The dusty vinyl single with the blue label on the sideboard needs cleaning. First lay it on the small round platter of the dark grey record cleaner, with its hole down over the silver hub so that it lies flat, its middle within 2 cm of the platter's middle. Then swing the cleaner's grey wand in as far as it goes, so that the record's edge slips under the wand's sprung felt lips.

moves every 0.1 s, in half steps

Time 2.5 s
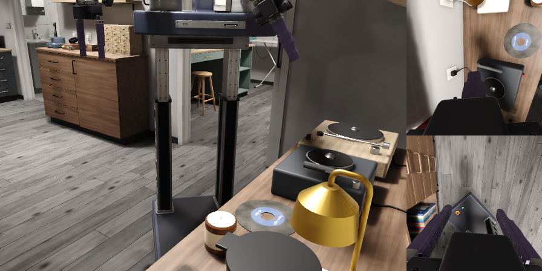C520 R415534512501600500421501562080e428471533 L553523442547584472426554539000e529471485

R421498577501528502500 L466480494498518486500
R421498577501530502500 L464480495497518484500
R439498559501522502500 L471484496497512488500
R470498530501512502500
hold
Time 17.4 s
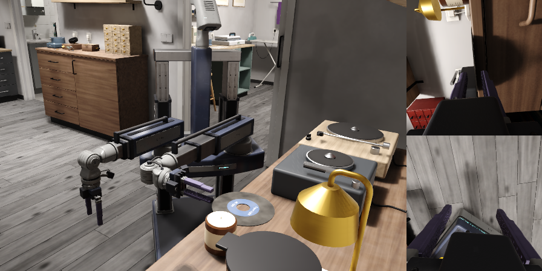C520 R401689525500600500434500575080e416626545 L511627465582500443500600500024e474626522

L536500477
L529500482
L517500490
hold
hold
L502498499500500500487
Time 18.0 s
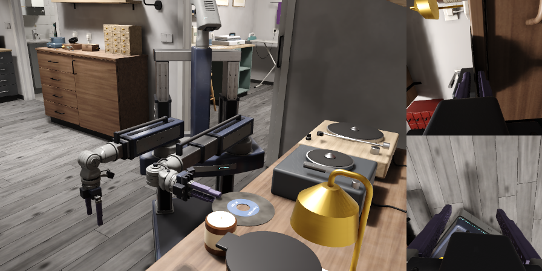C520 R401689525500600500434500575080e416626545 L516627462582500443500600500013e479626518

hold
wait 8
L500500500
hold
hold
R503494501 L501496502
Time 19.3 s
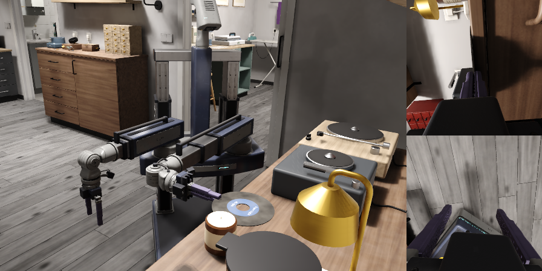C520 R401689525500600500434500575080e416626545 L516627462582500443500600500001e478626518

R503484501e500486500 L501484502e498486501
R502468499e500470500 L501468502e500470500
R500452500e497458499 L502452499e499458498
R500438500e497450499 L502440499e499450498
R501436502e498450501 L502436499e499450498
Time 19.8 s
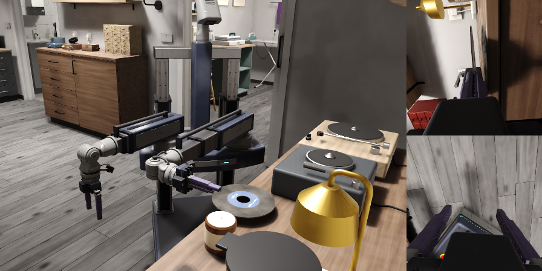C520 R401683525500600500434500575080e416619545 L516620462582500443500600500001e478619518

R502436499e500452500 L503440501e500452500
R502434499e500450500 L503440501e500450500
R502434499e500452500 L501442502e500452500
R501438502e498452501 L500446500e499452498
R501438502e498450501 L500448500e499450498
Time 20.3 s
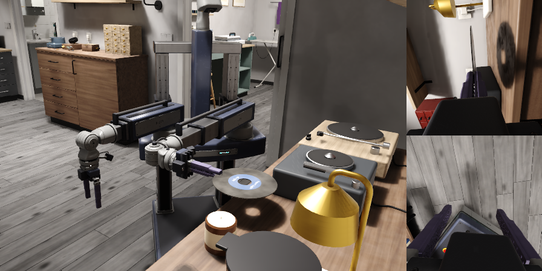C520 R401669525500600500434500575080e417606545 L516606462582499443501600499001e478606518

R500448500e498452501 L502456499e499452498
R502464499e499466498 L503470501e500466500
hold
hold
hold
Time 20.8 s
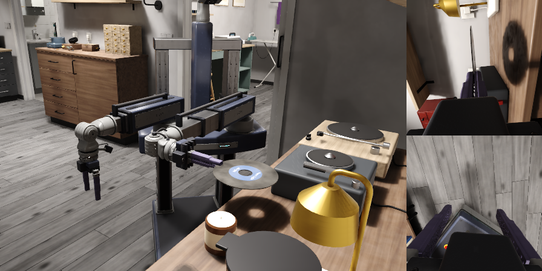C520 R401662525500600500434500575080e417600545 L516600462582500443500600500001e478600518

hold
hold
L533472513493496490500
L565450527487492482500
L595456538488490484500
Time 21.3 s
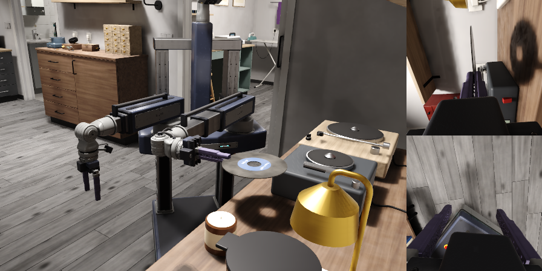C520 R401662525500600500434500575080e417600545 L524595465584492446507600495001e483600520

L605480541495490494500
L611494545499488498500
L611496545500488500500
L611498545500486500500
L611498545500486500500
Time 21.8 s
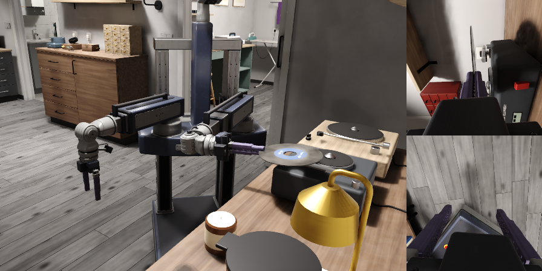C520 R401662525500600500434500575080e417600545 L548593475588490454509599495001e503600526

L611498545500486500500
L610498546500488500500
L610498546500488500500
L605498546500488500500
L585498535500490500500
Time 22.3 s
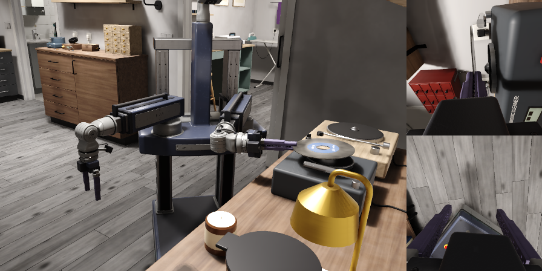C520 R401662525500600500434500575080e417600545 L577593487593490464510599496001e524600532

L558500526500492500500
R500498500 L527500512
L511498504
L503498501
hold
hold
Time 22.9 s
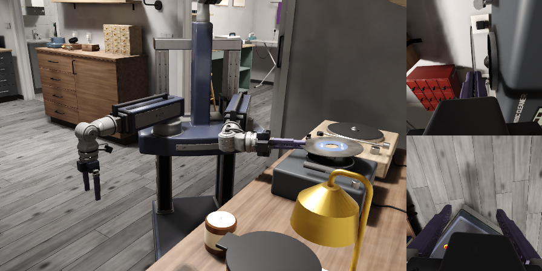C520 R401662525500600500434500575080e417600545 L583593489594490467510599497001e529600534

L501510502501500506500
L501520502502500510500
L501524502503502512500
L502520499504502509500
L502516499503500507500
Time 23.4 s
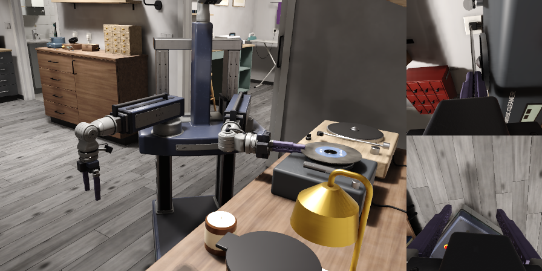C520 R401662525500600500434500575080e417600545 L583597489594496466504600498001e529600535

L502512499503500505500
L501508502502500504500
L501506502502500504510
L500502500501500502509
hold
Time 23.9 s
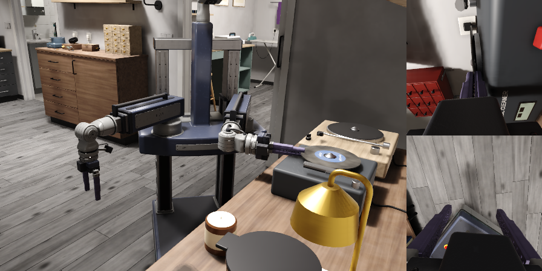C520 R401662525500600500434500575080e417600545 L583600489594500466500600500001e529600535

hold
hold
hold
L501500502
L493500503
L482500508
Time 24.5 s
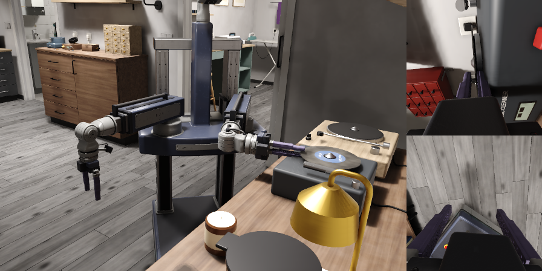C520 R401662525500600500434500575080e417600545 L582600489594500466500600500010e529600535

L470500512
L464500512
L473500508
L486498504
hold
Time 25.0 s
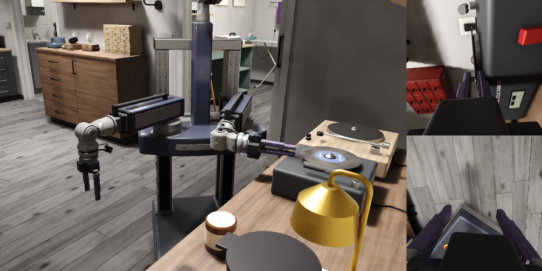C520 R401662525500600500434500575080e417600545 L576600491594500466500600500010e524600537

hold
hold
R500490500e500492500 L502490499e499492498
R500476500e500478500 L502476499e499478498
R502458499e500462500 L502458499e499462498
R503444501e500452500 L501444502e500452500
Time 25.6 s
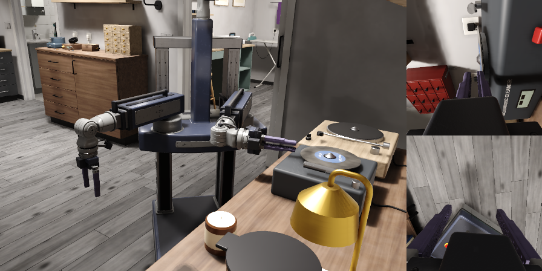C520 R401657525500600500434500575080e416596545 L576595491594500466500600500010e524596537

R503432501e500450500 L501434502e500450500
R500434500e498450501 L500438500e499450498
R500436500e497452499 L502442499e499452498
R500436500e497452499 L502446499e499452498
R502438499e500452500 L503446501e500452500
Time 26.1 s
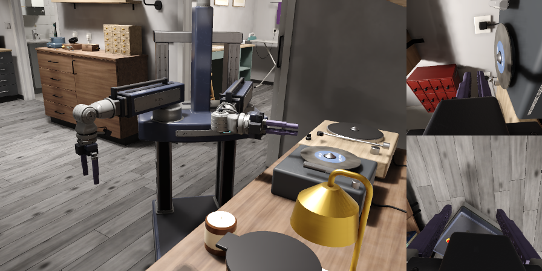C520 R401646525500600500434500575080e417583545 L576582492594498466501600500010e524583537

R502438499e500452500 L502448499e499452498
R500446500e500452500 L500454500e499452498
R500460500e498462501 L500468500e499462498
hold
hold
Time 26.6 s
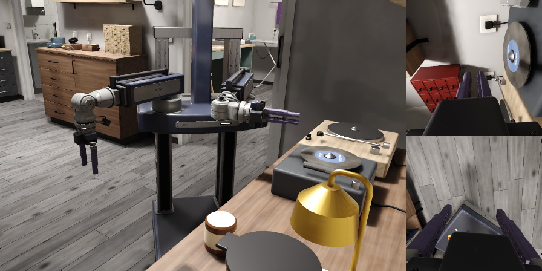C520 R401636525500600500434500575080e416573545 L576574492594500466500600500010e524573537

hold
hold
hold
L501504460501502502497
L501512418501504506490
L500524392503506512500
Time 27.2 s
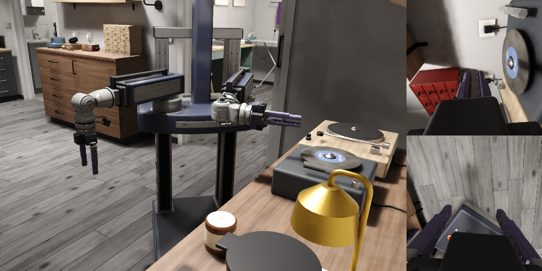C520 R401636525500600500434500575080e416573545 L576575484594502465498600501006e524573530

L499536394505506515500
L499548399509506520500
L501556402511506524500
L499566408511508528500
L500568419512506530500
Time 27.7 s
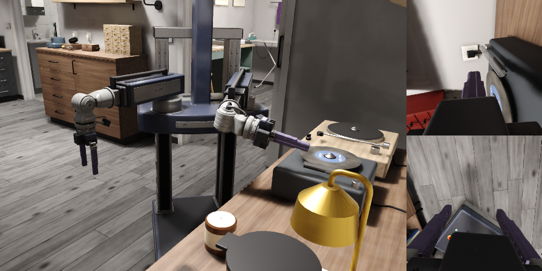C520 R401636525500600500434500575080e417573545 L575587459590521461481598508000e525573508

L502560453510504526500
L508546488509502520500
L516524521505502511500
L523510536
L530502541501500502500
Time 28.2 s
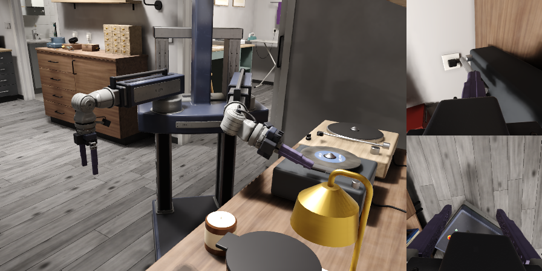C520 R401636525500600500434500575080e416573545 L577596455585536461468593515000e529573505

L535500543
L538500540
L538498535
L534498526
L529498520
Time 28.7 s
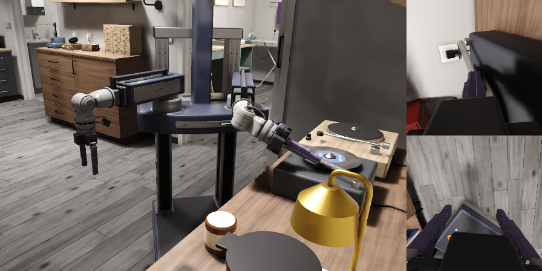C520 R401636525500600500434500575080e416573545 L587596465585536461467593515000e536573514

L522498514
L515498508
L509498505
L508500503
R503498501
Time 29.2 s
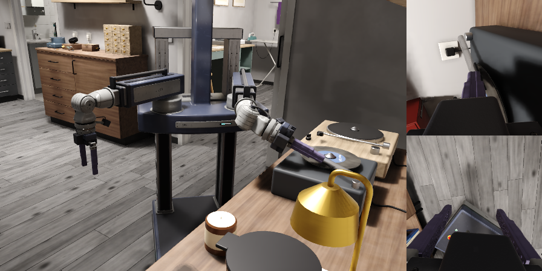C520 R401636525500600500434500575080e416573545 L589596467585536461467593515000e539573516

hold
hold
L497486499497498495500
L487472495494498487540
L465450501490500478540
L447432514486500471540
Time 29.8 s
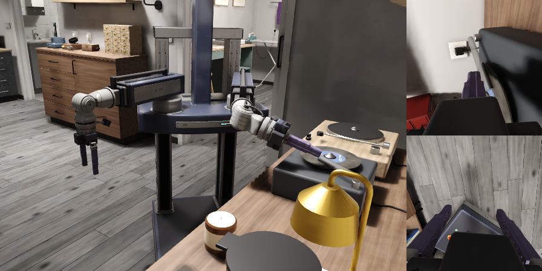C520 R401636525500600500433500575080e417573545 L585590467588526460476597511000e535573516

L431422528485500467540
L425424533486500469540
L421436534487500473540
L422446536490500478540
L435460530492500484540
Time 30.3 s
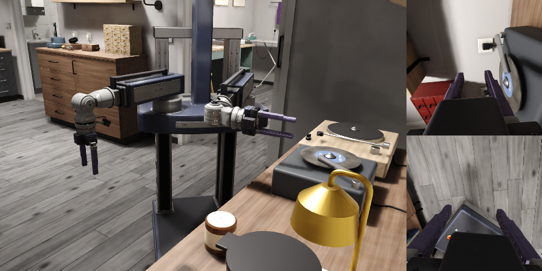C520 R401636525500600500434500575080e417573545 L566575475591501458498600500041e519573524

L449470524494500487540
L473482513497498493535
hold
L500498500
hold
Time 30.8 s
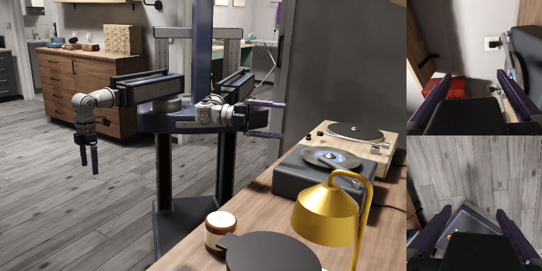C520 R401636525500600500434500575080e417573545 L561572477591497459503600498080e513573527

hold
hold
hold
hold
hold
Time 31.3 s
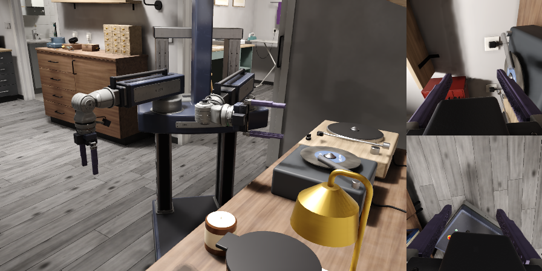C520 R401636525500600500434500575080e417573545 L561572477591497459503600498080e513573527

hold
hold
hold
hold
hold
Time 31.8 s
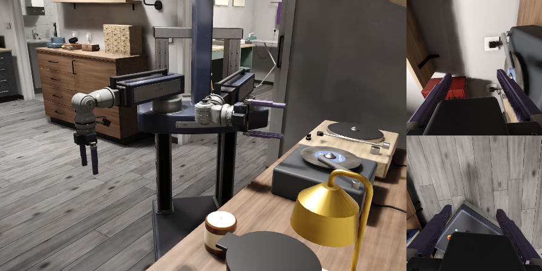C520 R401636525500600500434500575080e417573545 L561572477591497459503600498080e513573527

done
